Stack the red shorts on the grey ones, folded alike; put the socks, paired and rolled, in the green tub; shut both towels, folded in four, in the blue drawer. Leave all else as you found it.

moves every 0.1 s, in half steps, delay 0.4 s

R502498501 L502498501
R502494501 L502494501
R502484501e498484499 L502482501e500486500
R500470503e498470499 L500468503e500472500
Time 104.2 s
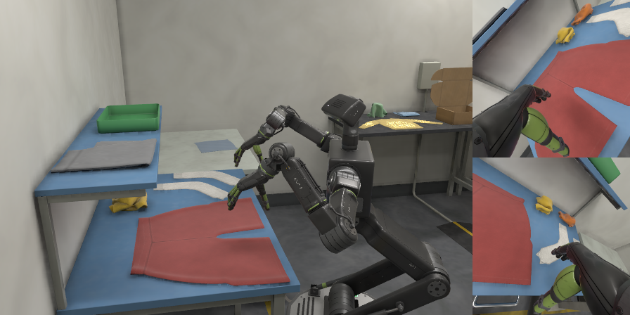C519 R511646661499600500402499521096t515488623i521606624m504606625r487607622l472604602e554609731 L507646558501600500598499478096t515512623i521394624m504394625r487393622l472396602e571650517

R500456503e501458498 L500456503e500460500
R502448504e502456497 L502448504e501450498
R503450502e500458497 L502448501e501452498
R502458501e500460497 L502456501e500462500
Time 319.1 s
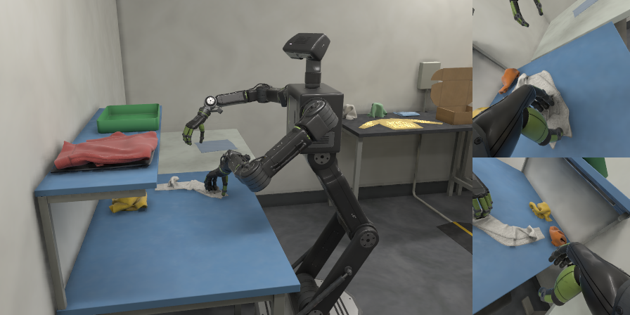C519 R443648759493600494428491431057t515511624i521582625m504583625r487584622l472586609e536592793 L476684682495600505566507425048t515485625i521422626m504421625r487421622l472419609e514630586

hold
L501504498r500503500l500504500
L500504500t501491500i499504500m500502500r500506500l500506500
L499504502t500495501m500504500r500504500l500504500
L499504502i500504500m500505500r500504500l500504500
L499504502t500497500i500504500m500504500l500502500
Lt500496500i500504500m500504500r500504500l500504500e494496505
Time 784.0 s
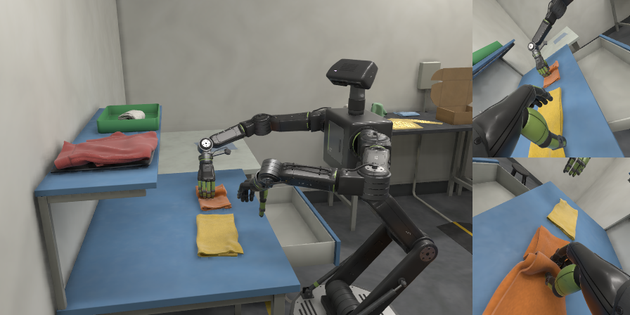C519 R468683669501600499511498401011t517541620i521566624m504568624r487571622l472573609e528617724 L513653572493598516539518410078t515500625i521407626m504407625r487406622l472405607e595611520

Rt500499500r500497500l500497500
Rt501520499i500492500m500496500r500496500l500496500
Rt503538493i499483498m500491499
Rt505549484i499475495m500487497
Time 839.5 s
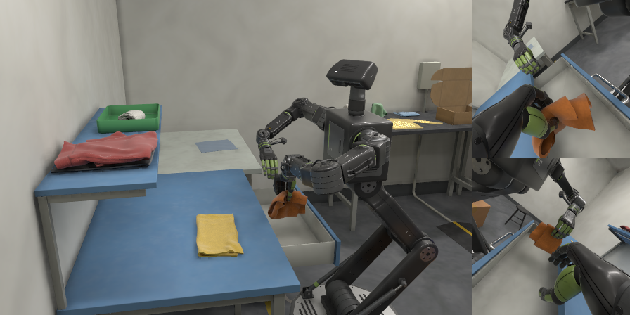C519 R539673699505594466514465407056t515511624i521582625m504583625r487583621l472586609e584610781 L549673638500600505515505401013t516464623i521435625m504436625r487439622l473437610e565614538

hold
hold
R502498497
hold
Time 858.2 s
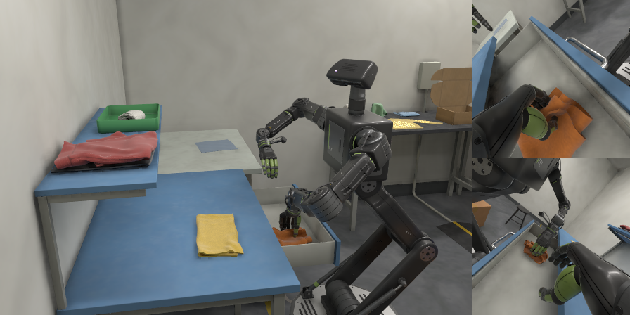C519 R538673700505594466514466407056t515511624i521583625m504583625r487583621l472586609e584609781 L557715633502599486514486402017t517459619i520430624m504425624r488420622l473419609e567639545

L500500503498500499500t498523502i501492500l500498500
Lt499516501i500494501m500496501
Lt500510500
Lt500501500
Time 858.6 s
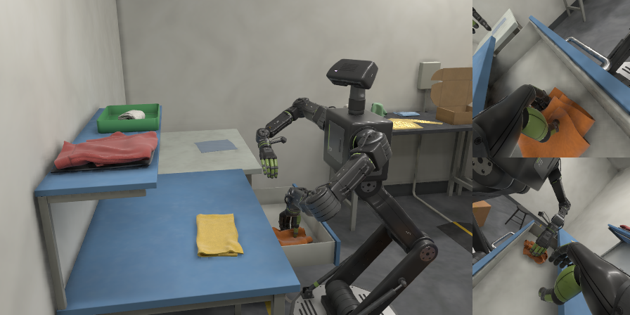C519 R538672700505594466514466407056t515511624i521583625m504583625r487583621l472586609e584609781 L557715635502599485514485402033t516473623i521426625m504424625r487422622l472420609e566640546

Lt501494500i500501500m500501500r500505500l500505500
Lt501476497i500511498m500506498r500506500
Lt503461491i500519496m500510497l500505500
Lt503459487i500522495m500513497r500506500l500504500
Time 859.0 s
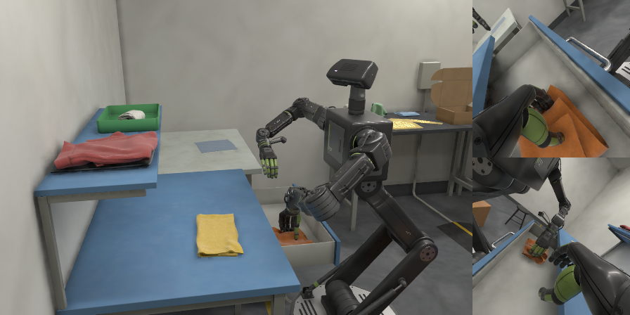C519 R538672700505594466514466407056t515511624i521583625m504583625r487583621l472586609e584609781 L556715635502599484514484402058t515493625i521420626m504421625r487420622l472419609e565640547

Lt502477493i500514497m500510499r500508500l500507500
Lt501494499i500509499m500507500r500509500l500509500
Lt500499501i500507500m500505501r500508500l500508500
Lt499500501i500506500r500507500l500507500
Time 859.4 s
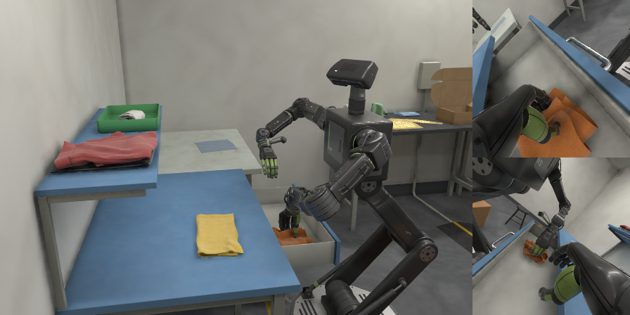C519 R538673700505594466514466407056t515511624i521583625m504583625r487583621l472586609e584609781 L556715635503599484514484402021t516467621i521432624m504428623r487425622l472424609e565640547

Lt499501501i500505499m500504500r500506500l500505500
Lt499501501i500504500r500506499l500504500
Lt499502501i500503500m500503500
Lt499502501l500502500
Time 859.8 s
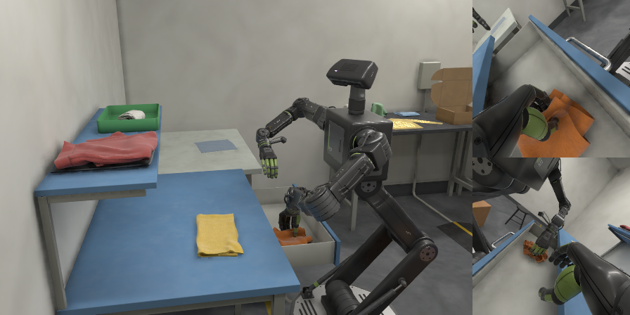C519 R538672700505594466514466407056t515511624i521583625m504583625r487583621l472586609e584609781 L556715635503599484514484402017t517466622i521434625m504434625r487434622l472433609e565640547

Lr500503500l500502500
Lr500503500
hold
L501500498502500501500t499502500i500498500m500498500r500497500l500496500
Li500497500m500497500r500494500l500493500
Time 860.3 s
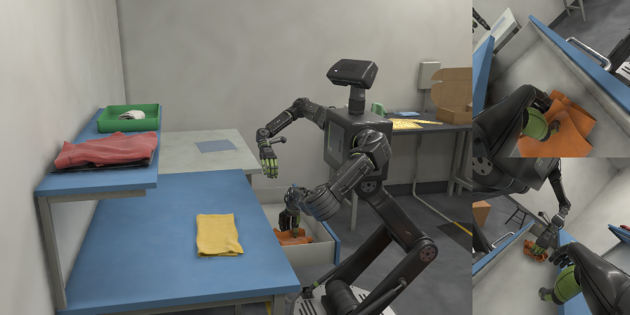C519 R538672700505594466514466407056t515511624i521583625m504583625r487583621l472586609e584609781 L556715635503599484514484402020t516471624i521436625m504436625r487439622l472438609e565640547

Lt499514500i500484500m500483500r501484500l500482500
L501500498503500500500t499503500i500495500m500494500r500491500l500491500
Lt499515500i500484500m501483500r501487500l500483500
L501500498502500501500t500506500i499494499m501493500r500492499l501495499
L501500498502500501500t500517500i499483499m501483500r500482499l501488499
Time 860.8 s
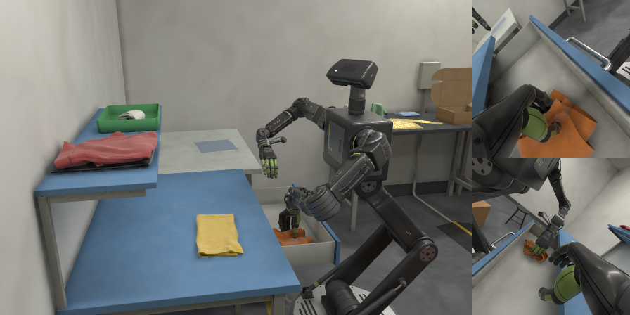C519 R538672700505594466514466407056t515511624i521583625m504583625r487583621l472586609e584609781 L556715635502599485514485402024t516474624i521434625m504435625r487438622l472436609e565640547

L501500498503500500500t500508499i499492499m500492500r500488499l501498499
Lt500513499i500487499m500486499r500484498l500492500
L501500498502500501500t500511499i500490499m500489499r500488498
L501496498502500501500t500510499i500490499m500489499r500489499
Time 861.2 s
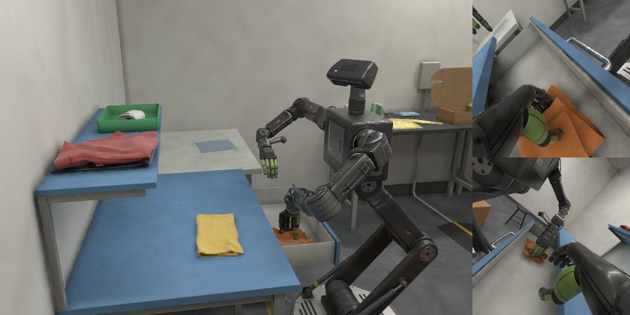C519 R538672700505594466514466407056t515511624i521583625m504583625r487583621l472586609e584609781 L556715635502599486515486402052t515487624i521420625m504420625r488422622l472419610e566640546

L501492498502500501500t500508499i500492500m500492500r500497501l500496498
L501490498502500501500t501500500i500496500r500504502
L501488498503500500500t500495501i500504501r500507502l500498499
L499480494504500501500t501480502i500515502m500507501r500509501l500499500
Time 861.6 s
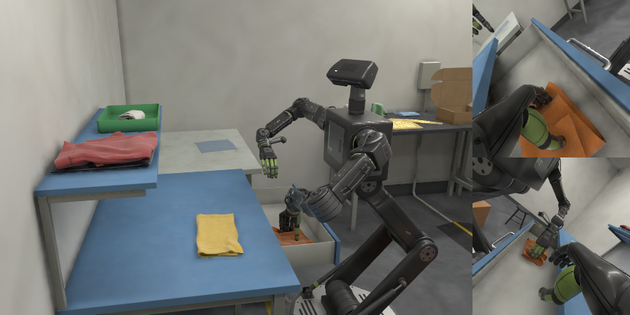C519 R538673700505594466514466407056t515511624i521583625m504583625r487583621l472586609e584609781 L556715635502599488515488402080t515501624i521406624m504406624r487404620l472410609e566640545

L500474490504500501500t501465499i500523501m500513501l499499500
L501472488504500501500t502456493i500526499m500516500
L498472489504500501500t499511499i500494499m500502500r500497500l499496499
L498470489504500501500t499526501
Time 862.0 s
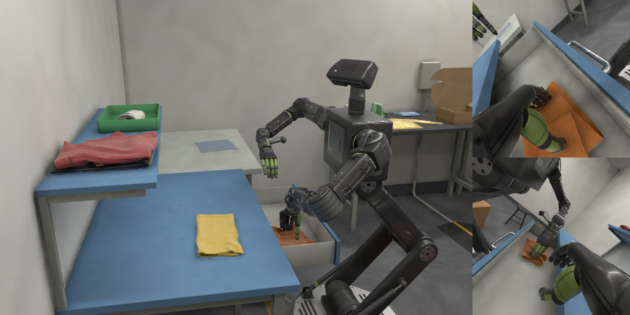C519 R538673700505594466514466407056t515511624i521583625m504583625r487583621l472586609e584609781 L556713635502599490515489402085t515501624i521403625m504400624r488406622l473411609e567639544

L501472488504500501500l500497499
L500482493
hold
hold
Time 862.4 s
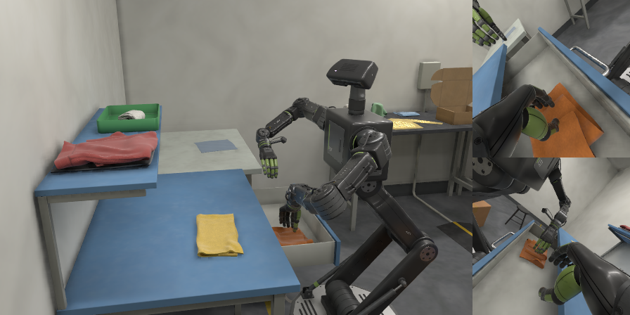C519 R538672700505594466514466407056t515511624i521583625m504583625r487583621l472586609e584609781 L556707633501600493515493401045t516476624i521419625m504412625r488410622l472409609e569635541

hold
L497502500t500496500i500504500m500501500r500503500l500503501
L492506501t500485500i500509501m500504500r500506500l500506502
L490508500t500494500i500506500m500505500r500505500l500504501e491496506
L490508500502500501500t500496500i500506500m500505500r500505500l500506501
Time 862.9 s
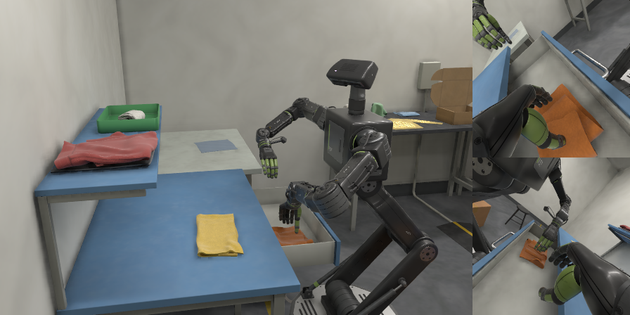C519 R538673700505594466514466407056t515511624i521583625m504583625r487583621l472586609e584609781 L556704632501600495515494401075t515498624i521408625m504408625r488408622l472406608e570633539

L487506501t500500499m500505500r500505500l500504500
L489506502t500496500i500505500m500505500r500505500l500505500
L489506502m500505500r500505500l500504500
L490508500i500502500m500501500l500502500
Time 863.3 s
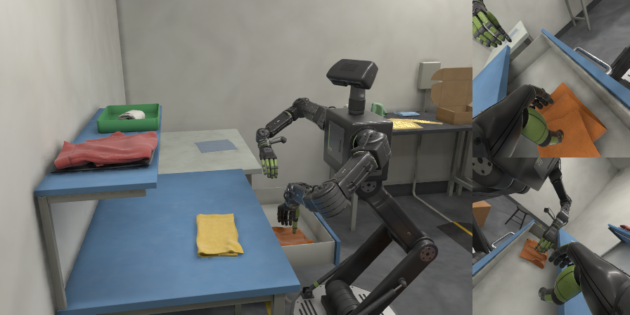C519 R538673700505594466514466407056t515511624i521583625m504583625r487583621l472586609e584609781 L554705632501600495515494401060t515489624i521415625m504412625r488413622l472412609e569633540

L494512501t501487499i500506500m500503500
L500516500t500501500i501499500m500501500r500499500l500499500
L501516498r500499500
L501516498t499508500l500498500
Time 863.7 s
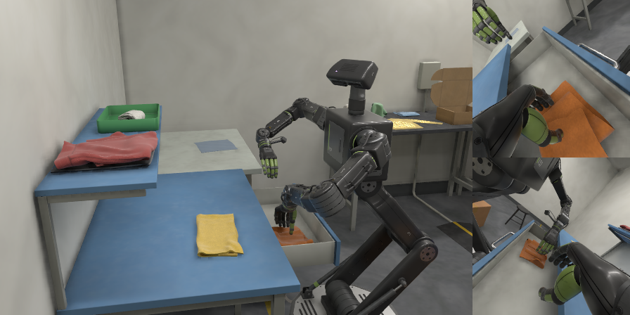C519 R538672700505594466514466407056t515511624i521583625m504583625r487583621l472586609e584609781 L551707633500600495515495401052t515486624i520420625m504418625r488419622l472418609e567633541

L501516498t500504500i500498500r500499500
L501516498
L501510498503500500500
hold
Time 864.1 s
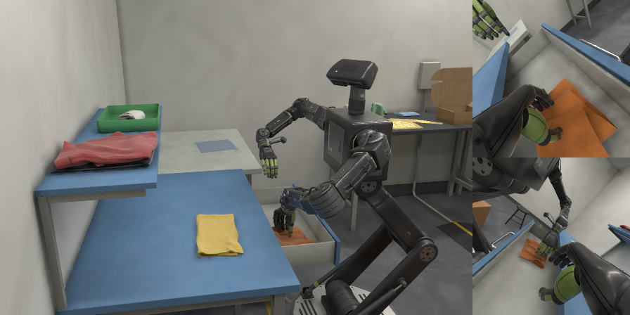C519 R538673700505594466514466407056t515511624i521583625m504583625r487583621l472586609e584609781 L550711633501600495515495401050t515485624i521420625m504419625r488419622l472417609e567635542

L504498498500500500500
hold
hold
L501500498
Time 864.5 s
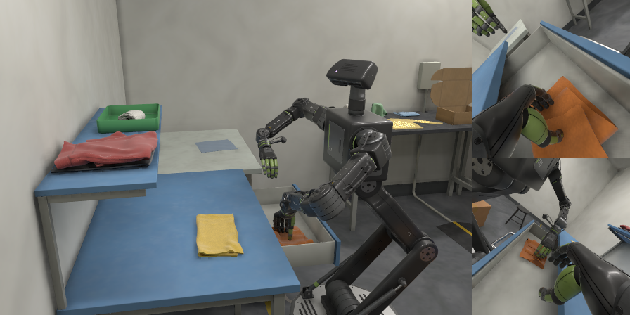C519 R538673700505594466514466407056t515511624i521583625m504583625r487583621l472586609e584609781 L550714633501600496515496401053t515487624i521419625m504419625r488418622l472416609e568637542

L501504498
hold
hold
Lm500499500
hold
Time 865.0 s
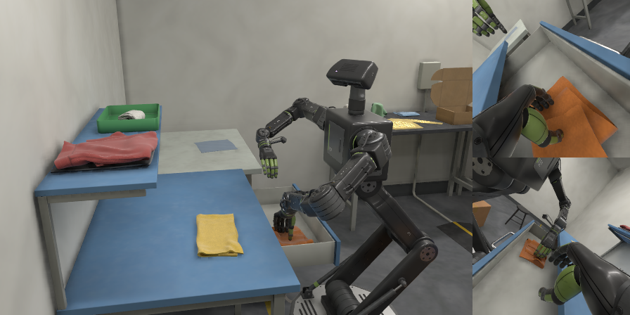C519 R538673700505594466514466407056t515511624i521583625m504583625r487583621l472586609e584609781 L550714633501600496515496401053t515487624i521419625m504419625r488418622l472416609e568637542

hold
L501502498t500501500
Lm499500500
L501502498i500499501
Lm499499501
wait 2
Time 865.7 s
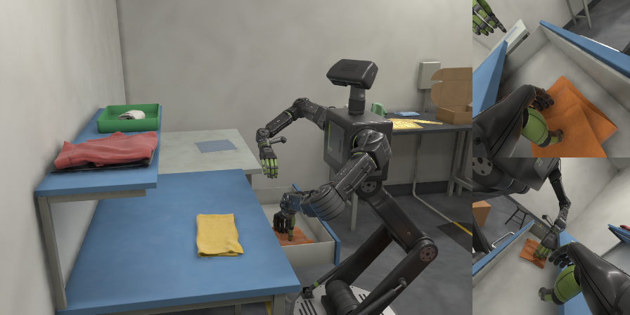C519 R538673700505594466514466407056t515511624i521583625m504583625r487583621l472586609e584609781 L550714633501600496515496401054t515488624i521419625m504419625r488418622l472416609e568637542

L501502498
Lt500501501m500499500
hold
Li500499500m501499500
L501502498i499499499
hold
Lm500500499r500503500l500503500
L501502496t501488498i500507499m500504499r500506500l500507500
L503502492t502473495i500515499m500508499r500506500
L501500491t504459487i500523496m500512498r500505500
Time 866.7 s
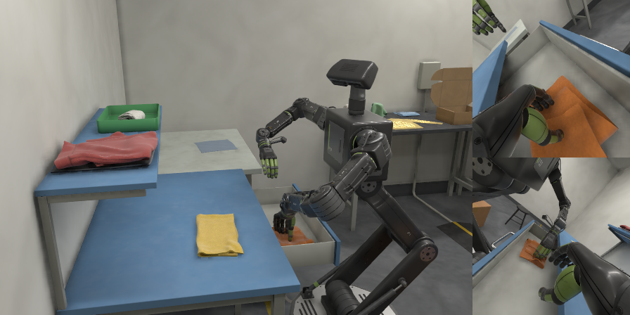C519 R538672700505594466514466407056t515511624i521583625m504583625r487583621l472586609e584609781 L550715633501600496515496401054t515488625i521419626m504419625r488418622l472416609e568637542

L503500492t503464487i500522496m500513498r500507500l500506500
L503500492t502481493m500511499r500510500l500509500
L503500492t501492498i500512498r500509500l500509500
L501500491t501500501i500507499m500503500r500504500l500503500
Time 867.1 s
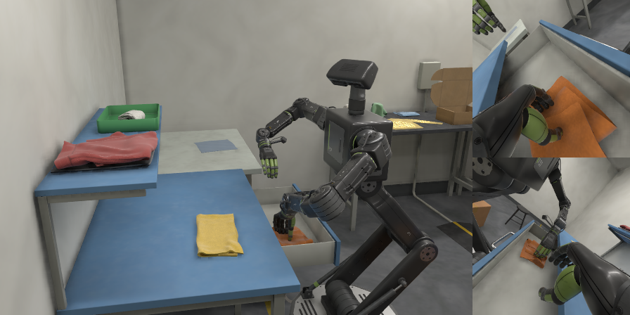C519 R538673700505594466514466407056t515511624i521583625m504583625r487583621l472586609e584609781 L550715632501600496515496401040t515479624i520424625m504422624r488423622l472422609e568637542

L501500491t500510503i500499500m500498500r500498500l500497500
L501500491t499518504i500494500m500495501r500494500l500494500
L501500491t499516504i500495501m500497501r500497500l501497500
L501500491t499513503i500496501m500498501
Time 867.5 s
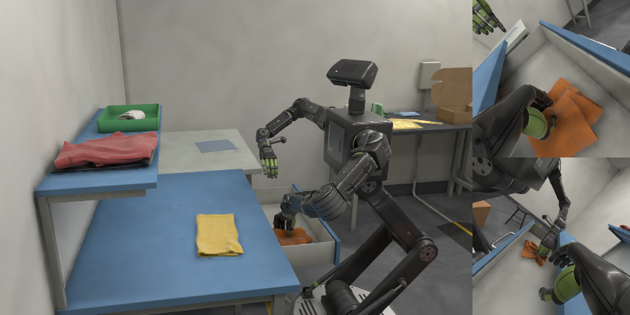C519 R538673700505594466514466407056t515511624i521583625m504583625r487583621l472586609e584609781 L550715631501600496515496401011t516459619i521434624m504432624r488430622l472429609e569637541

L503500492t500504502m500499501r500503500l500503500
L503500492498500499500t500491499i500503500m500502500r500505500l500505500
L501500491t501481496i500508498m500504499
Lt502479494i500510497m500506498r500504500l500504500
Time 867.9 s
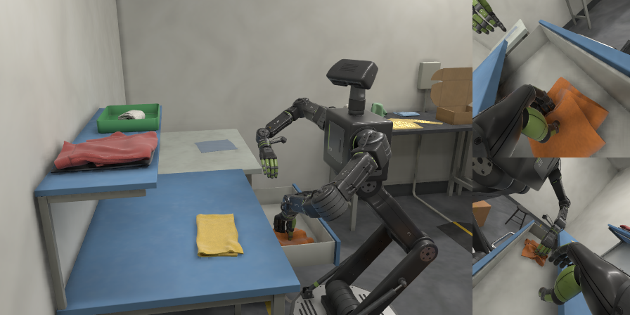C519 R538672700505594466514466407056t515511624i521583625m504583625r487583621l472586609e584609781 L551715630501600496515496401029t515473623i521430625m504429625r488428622l472427610e569636540

Lt501488497i500506499m500504499r500503500l500503500
Lt501498500i500502500m500502500
Lt500502501i500500501r500502499l500502500
Lt500502501r500503499l500502500
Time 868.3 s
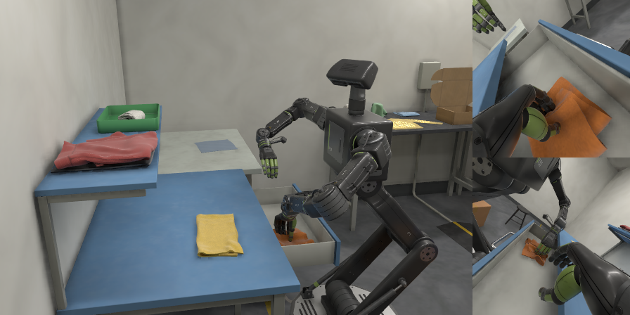C519 R538672700505594466514466407056t515511624i521583625m504583625r487583621l472586609e584609781 L551714628501600495515495401024t515470624i521432625m504430625r488433622l472431610e570635540

Lt500503501
Lr500502500l500502500
hold
Lt500502500i500499500r500501500
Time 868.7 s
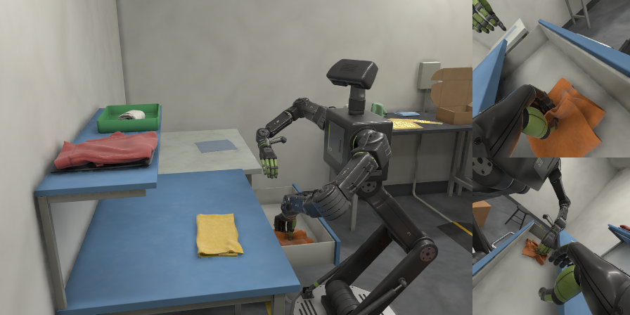C519 R538672700505594466514466407056t515511624i521583625m504583625r487583621l472586609e584609781 L551714628501600495515495401016t515465623i521434625m504433625r488436622l472434610e570635539

hold
Lt500502500
Lt500503501r500499500l500499500
L502498497t500503501m500499500r500498500l500498500
Lt500497500i500502500m500501500r500499500l500499500
L501498498t501490498i500505499m500502500r500501500
L501496498t501486496i500507498m500504499
L501494498t501487496i500507498m500504499r500502500l500501500
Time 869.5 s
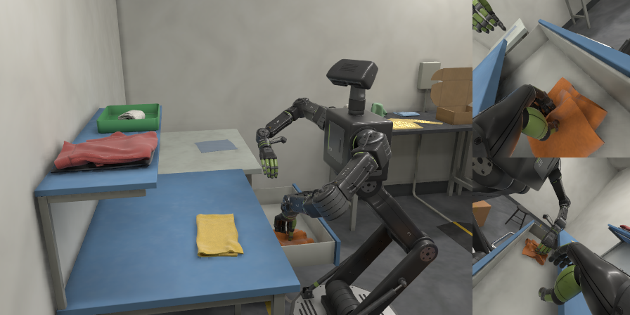C519 R538672700505594466514466407056t515511624i521583625m504583625r487583621l472586609e584609781 L551714628501600495515495401020t515469624i521434625m504433625r487437621l472436610e570635539

L501494498m500504499r500502500l500502500
L500494500t501491497
hold
L503496500i499506499r500501500
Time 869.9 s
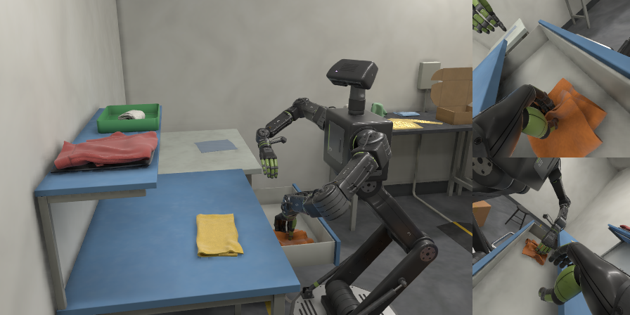C519 R538672700505594466514466407056t515511624i521583625m504583625r487583621l472586609e584609781 L551714628501600495515495401012t516463623i521437624m504435625r487437622l472435610e570635539

L502488497l500501500
L502480494t501491497r500501500
L503478492m500503499r500502500
L504478491i500506498
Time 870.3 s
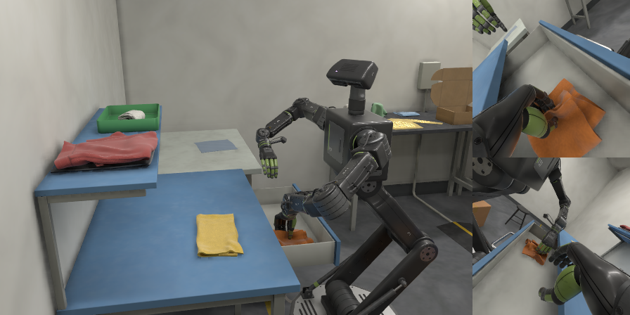C519 R538672700505594466514466407056t515511624i521583625m504583625r487583621l472586609e584609781 L551713628501600495515495401011t516462622i521437624m504436624r487438622l472437610e570635539

L504478491l500501500
L501478491t501490497
L501478491
L503478492
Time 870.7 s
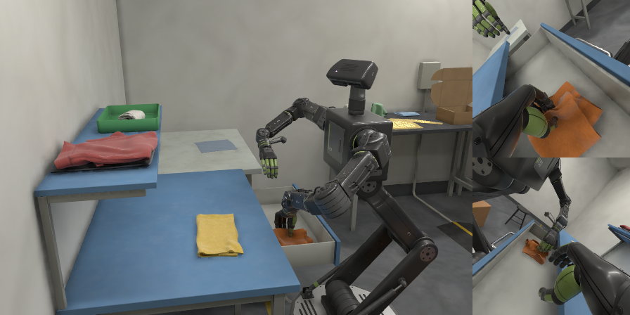C519 R538672700505594466514466407056t515511624i521583625m504583625r487583621l472586609e584609781 L551710627501600495515495401010t516462622i521437625m504437624r487439622l472438610e571633538

hold
L501494498i500507498m500503499r500501500
L503498500
hold
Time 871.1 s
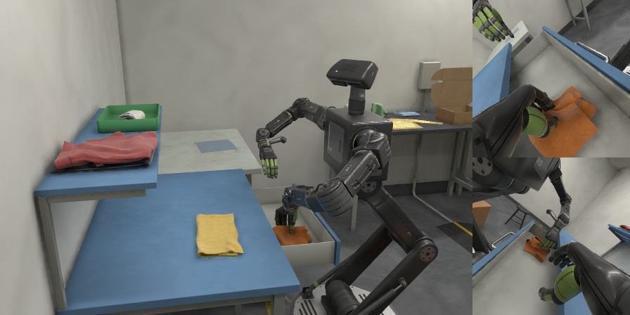C519 R538673700505594466514466407056t515511624i521583625m504583625r487583621l472586609e584609781 L551705625501600495515495401009t516462623i521437625m504437624r487440622l472439610e572630536

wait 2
L501496498
L501492498t500496498i500505499m500502500r500499500l500499500
L501492498t500504500i500501500m500500501r500496500l500496500
L501494498t499509502i500498501m500498501r500494499l500494500
L501494498t499509502
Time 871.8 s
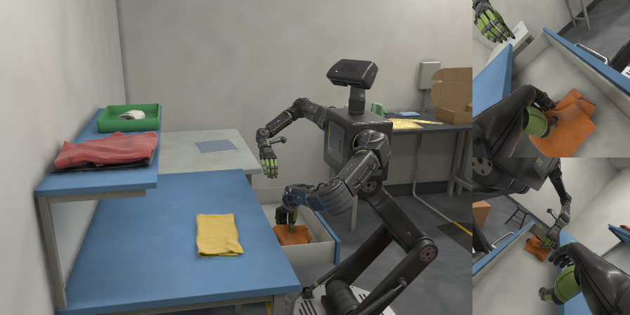C519 R538672700505594466514466407056t515511624i521583625m504583625r487583621l472586609e584609781 L551704625501600495515495401009t516461623i521437625m504437624r487441622l472439609e572629535

L501494498t499507501i500498500r500497500
L501494498t500503500
hold
Lt501499500
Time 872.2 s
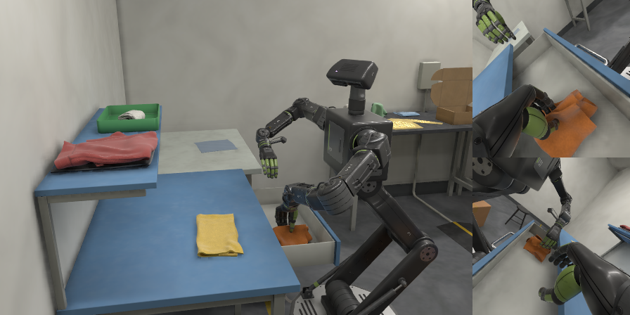C519 R538672700505594466514466407056t515511624i521583625m504583625r487583621l472586609e584609781 L551703625501600495515495401017t515468624i521436625m504436625r487436622l472434610e572628535

hold
Lt500499500
hold
L502498501499500502500t500502500i500498500m500497500r500498500l500497500
